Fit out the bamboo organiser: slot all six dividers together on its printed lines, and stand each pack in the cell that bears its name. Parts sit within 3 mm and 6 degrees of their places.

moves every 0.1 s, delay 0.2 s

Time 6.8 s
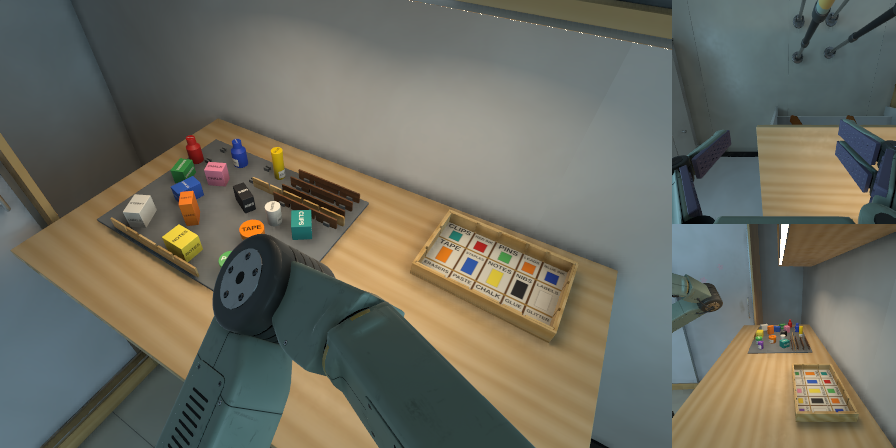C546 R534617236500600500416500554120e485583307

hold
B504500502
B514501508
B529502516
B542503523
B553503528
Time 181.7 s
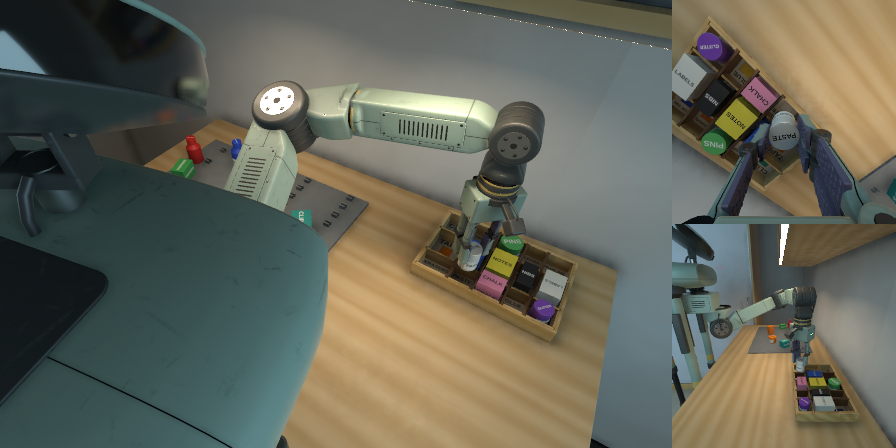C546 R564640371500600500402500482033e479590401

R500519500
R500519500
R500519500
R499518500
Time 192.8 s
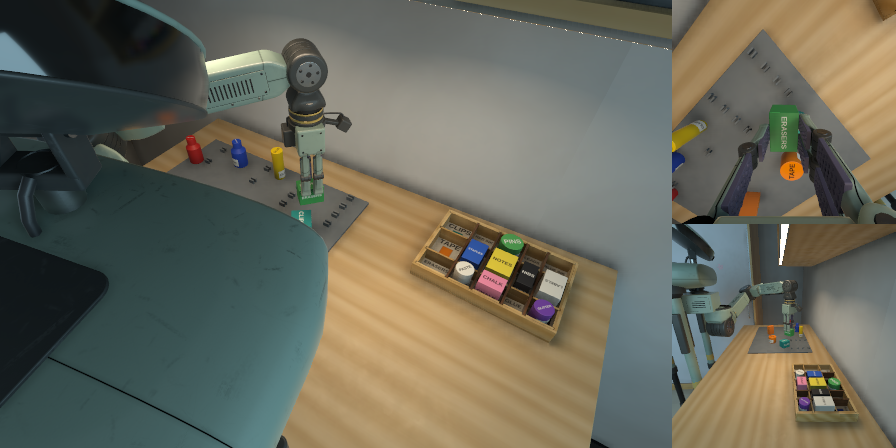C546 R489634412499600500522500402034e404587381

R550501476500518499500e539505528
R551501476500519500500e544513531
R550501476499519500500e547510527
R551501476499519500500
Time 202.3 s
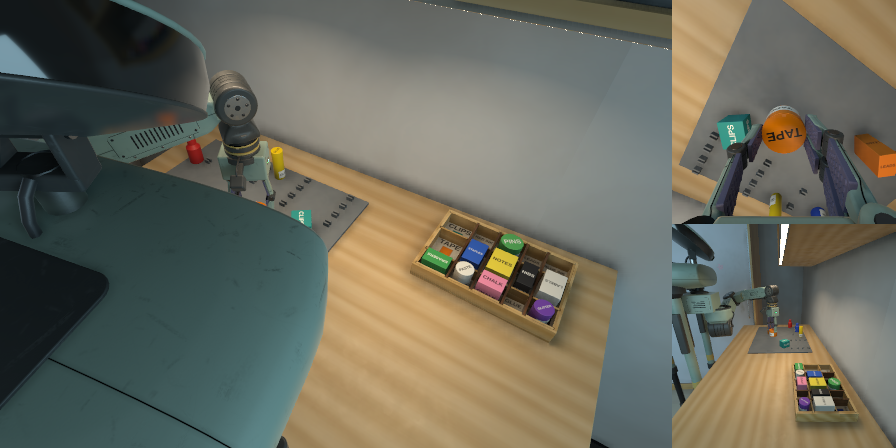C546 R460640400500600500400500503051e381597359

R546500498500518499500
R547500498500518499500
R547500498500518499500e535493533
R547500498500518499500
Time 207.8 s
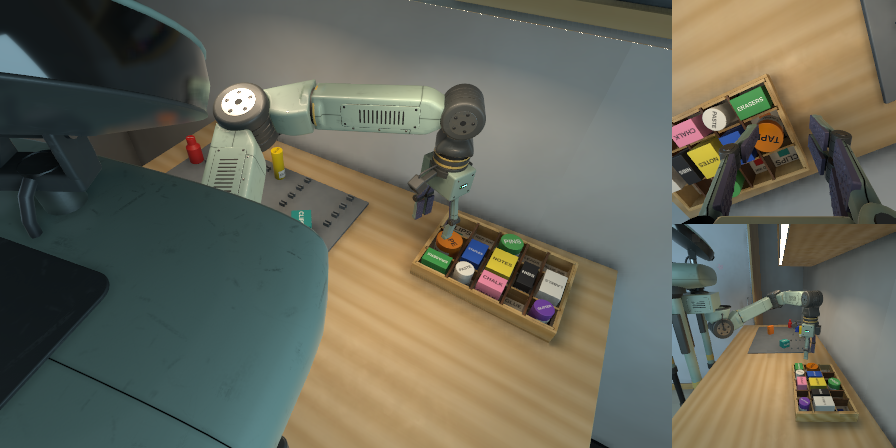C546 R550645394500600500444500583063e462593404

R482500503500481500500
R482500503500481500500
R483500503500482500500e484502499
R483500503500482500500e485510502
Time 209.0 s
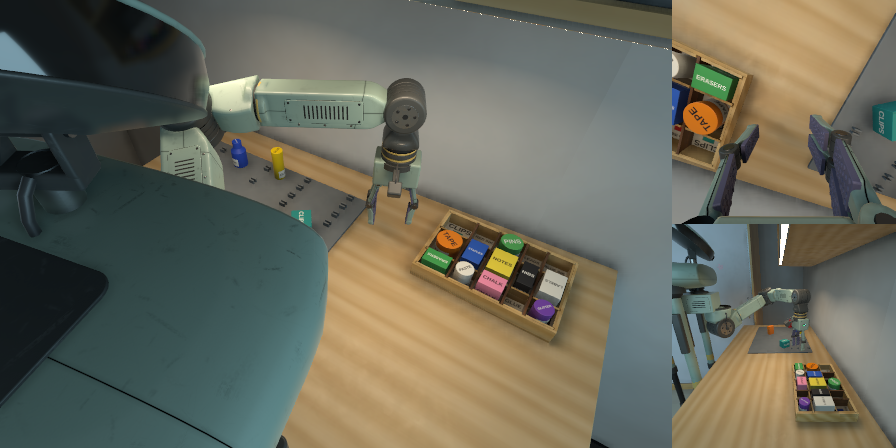C546 R528644399500600500401500514063e438590401

R483501504500482500500
R483501503500481500500
R482500503500481500500
R483500503499482501500
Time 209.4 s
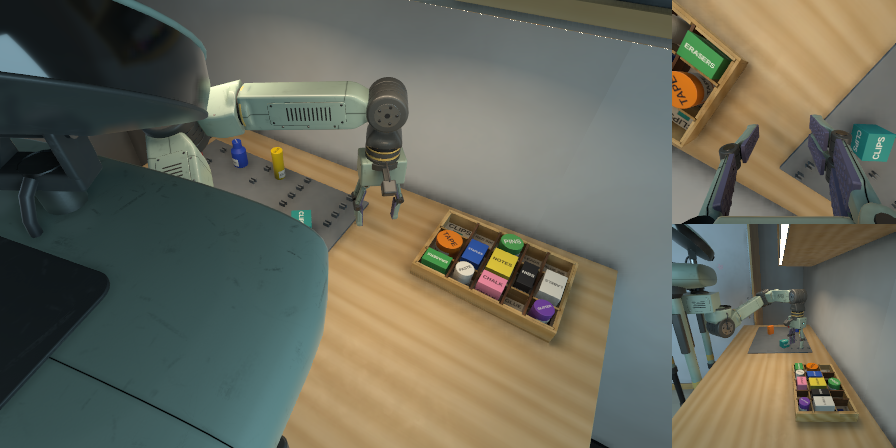C546 R521645400501600500401501487063e431593400

R484500503499482500500
R483500503500481500500
R482500503500481500500
R482500503500481501500e485504494
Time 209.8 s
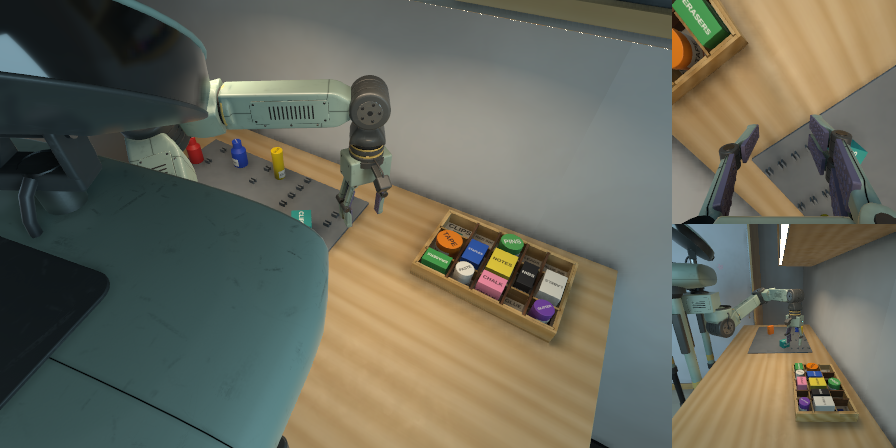C546 R514645402501600500408500460063e424591396

R483500503500481500500e485512497
R483500503500482500500e485508495
R482500503500482500500
R483500502500482501500
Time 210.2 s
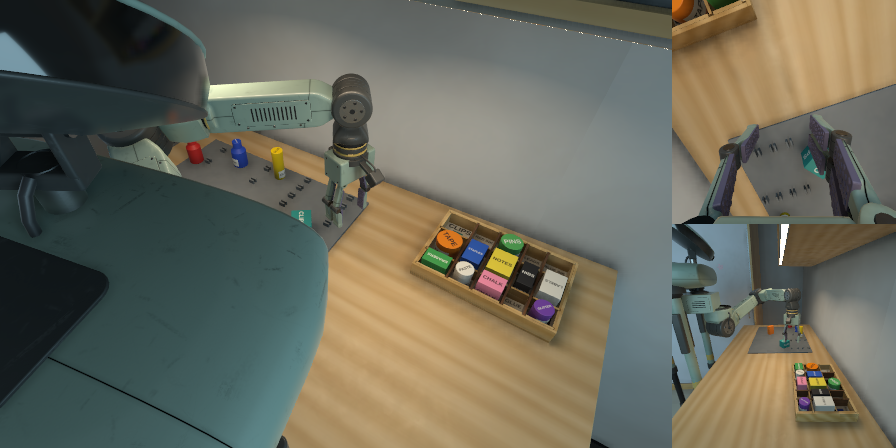C546 R506645403501600500423501436063e417592394

R483500503500481501500
R483500503500481500500
R483500503500482500500
R483500503500482500500
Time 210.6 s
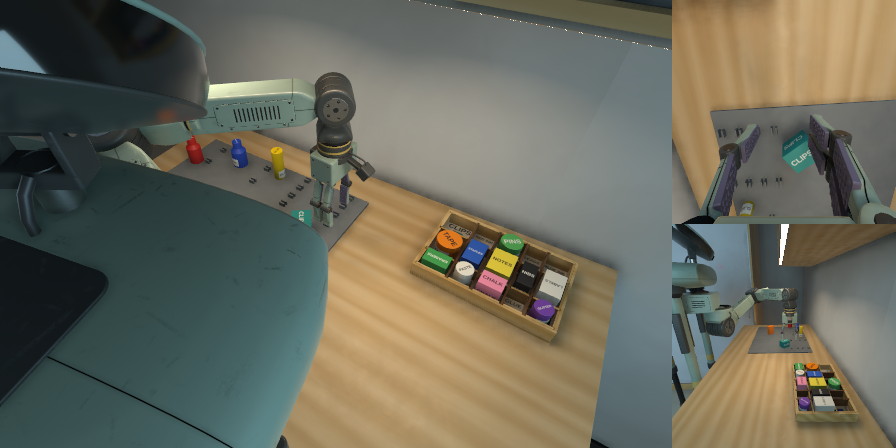C546 R499645405500600500444500417063e411591389

R483500503500482500500
R483500503500481500500e487505491
R483500503499481500500e486513494
R483500503499482500500e488509493
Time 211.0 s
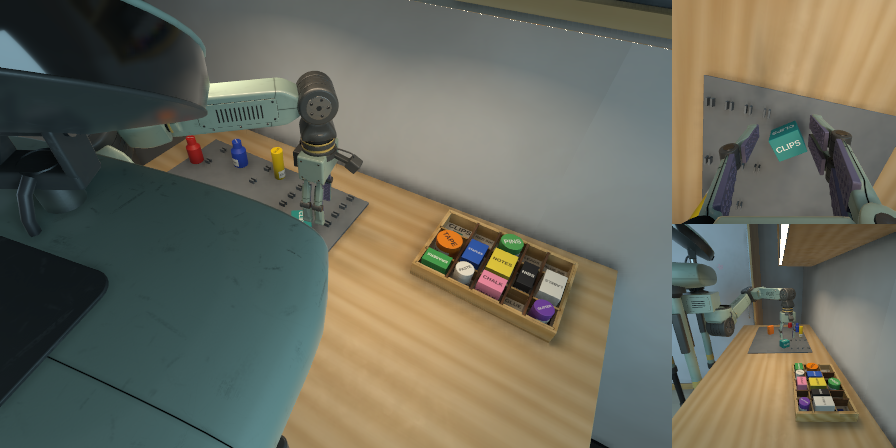C546 R491645406500600500468500405063e405589384

R483500503500482501500
R485502502500484501500
R488505502500487500500
R492508502500492500500
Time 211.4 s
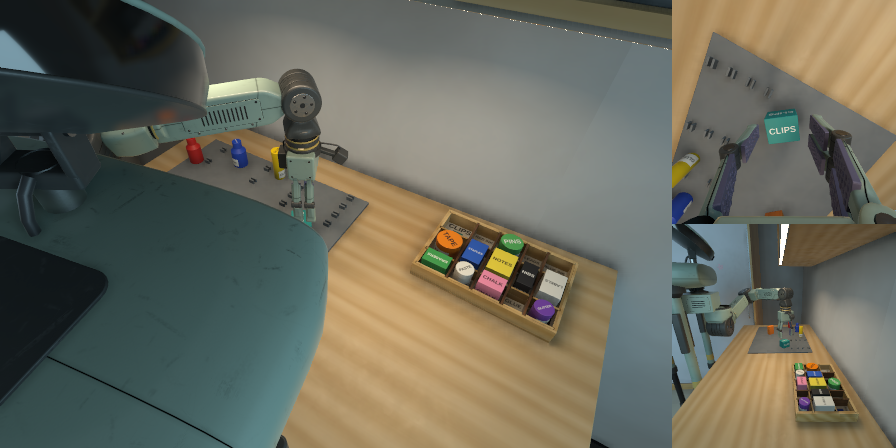C546 R484645407500600500495500400063e399592380

R496509501500496500500
R500506500
R500503500
hold
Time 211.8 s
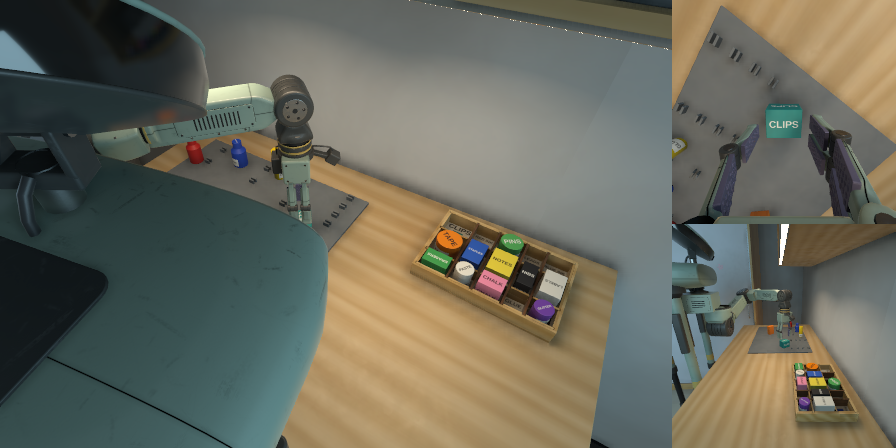C546 R481648408500600500506500400063e396593378

hold
hold
R500508500
R499516500
R499517500
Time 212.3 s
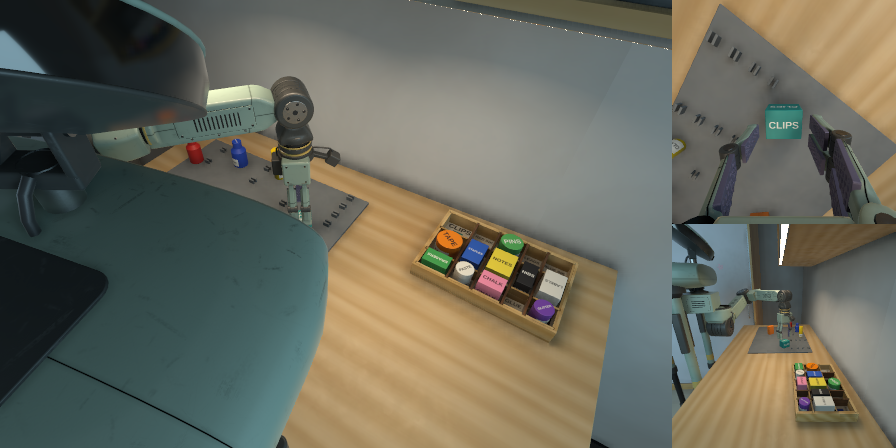C546 R481648408500600500506500400063e396593378

R500513500
R500507500
hold
hold
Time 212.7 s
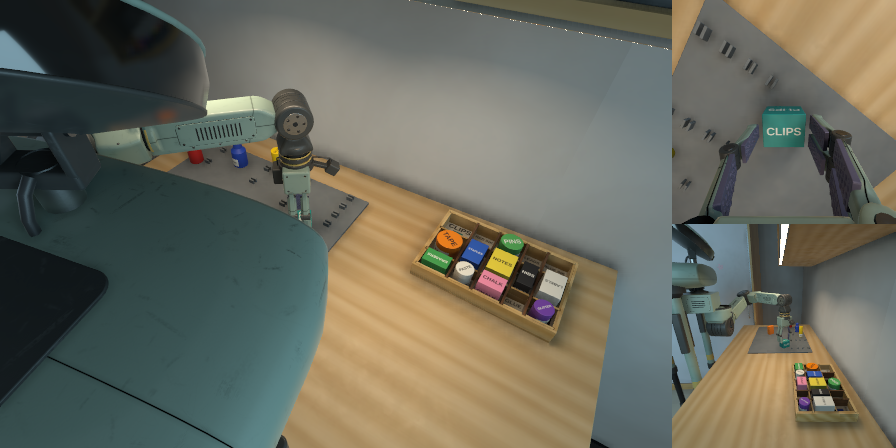C546 R481655408500600500506500400063e396596378

R500500500500500500480
hold
hold
hold
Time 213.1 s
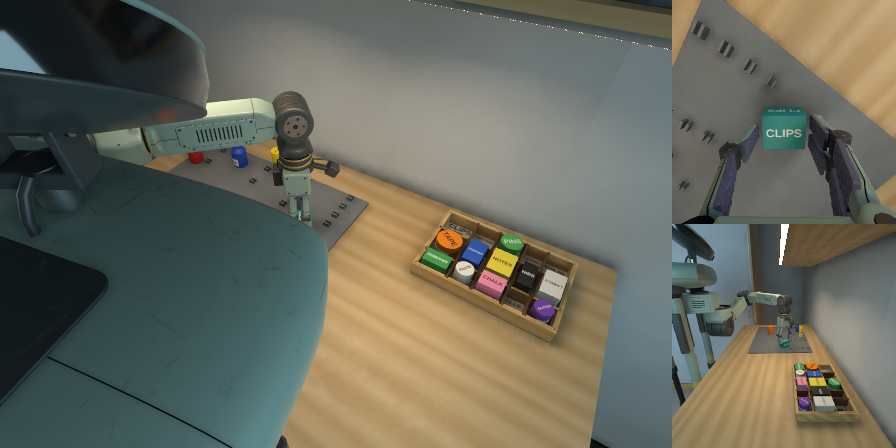C546 R481655408500600500506500400061e396596378

hold
hold
hold
hold
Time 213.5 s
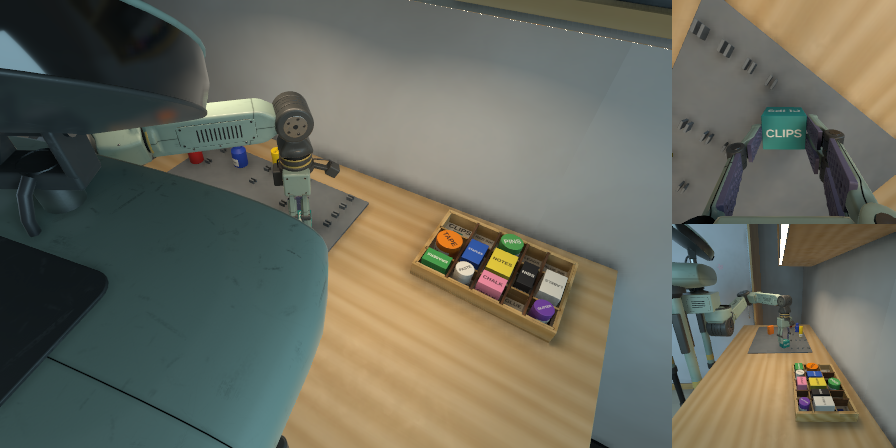C546 R481655408500600500506500400052e396596379

hold
hold
R501491500
R504482500500499500500
R514476500500496500500
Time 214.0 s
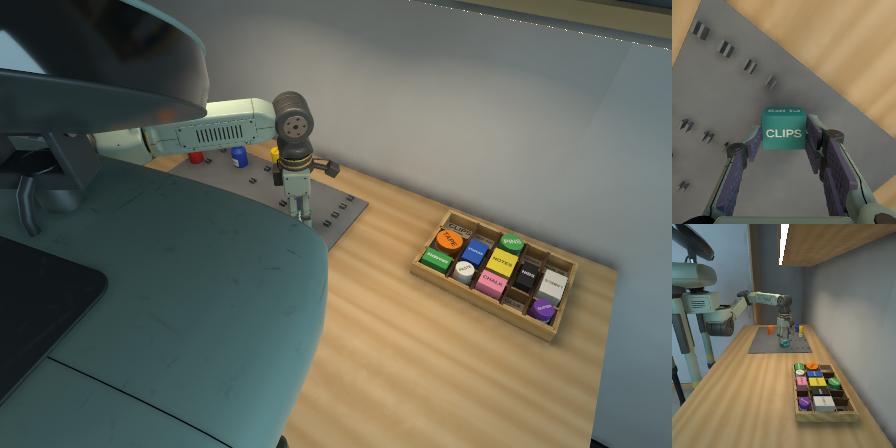C546 R481655408500600500506500400052e396596379

R525477500500492500500
R538483500500489500500e530496526
R548490500501487500500e538499532
R552495501500485500500e545502534
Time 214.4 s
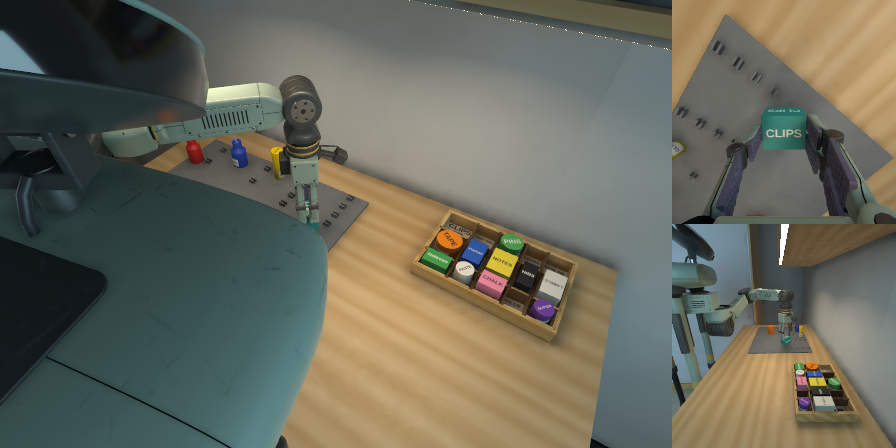C546 R486647408500600500512500401052e400590381

R553495500500484500500e546502531
R551495500500485499500e546498524
R551495500501485499500e546493518
R551495500501485500500e548503520
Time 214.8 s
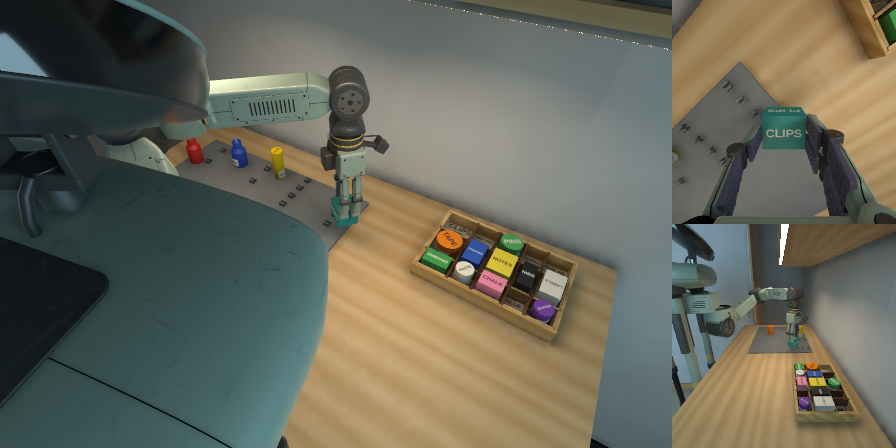C546 R508643407499600499533500406052e419591394

R552495500501485500500e550504517
R553496500500485499500
R551496500501485499500
R551495500501485499500
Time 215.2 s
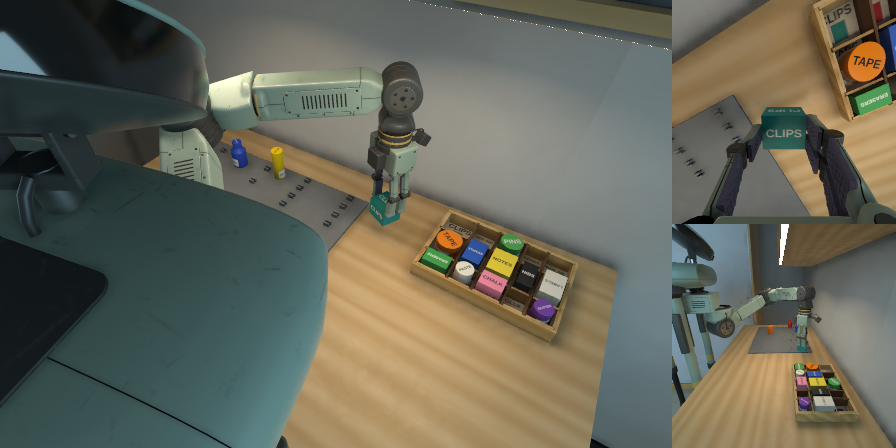C546 R530641407499600500553500415052e441591402

R551495500501485499500
R548495500501486499500
R544496501501488499500
R537499501500489499500
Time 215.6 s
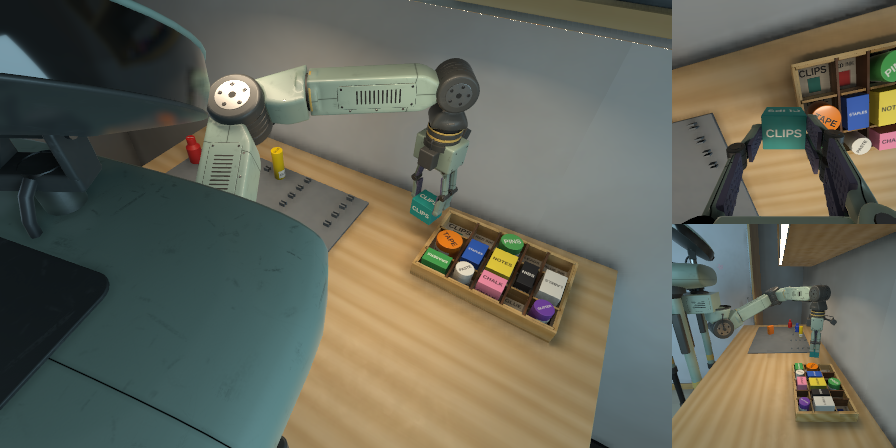C546 R552639406499600499571500429052e463588402

R529502501500491500500
R517506501501495500500
R507508501501498499500
hold
